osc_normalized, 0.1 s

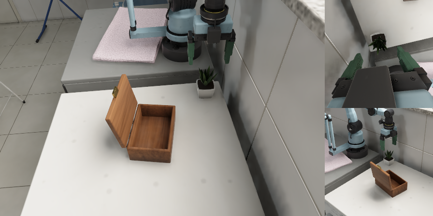R 257 49 136, -1 0 -100, -7 -100 0, 94. Camera 848 -103 555, -69 1 -72, 6 100 -5

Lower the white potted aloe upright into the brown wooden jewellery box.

[0.011, -0.006, -0.058, 0.000, 0.000, 0.000, -1.00]
